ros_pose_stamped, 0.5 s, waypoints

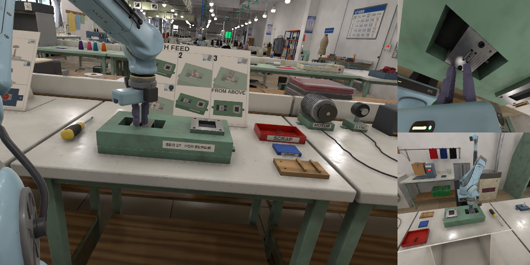R 569 -24 78, 0 0 -100, 77 -64 0, 15. Base. Camera -56 -173 298, 93 -1 -36, 3 -100 8
pose: {position: {x: 0.5691, y: -0.0238, z: 0.0779}, orientation: {x: 0.906, y: 0.424, z: 0.002, w: 0.001}}
gripper: {position: 0.0153}
base: {forward: 0.0000, left: 0.0000, turn_left: 0.000}

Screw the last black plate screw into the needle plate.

pose: {position: {x: 0.5707, y: -0.0163, z: 0.0778}, orientation: {x: 0.515, y: 0.857, z: 0.003, w: 0.001}}
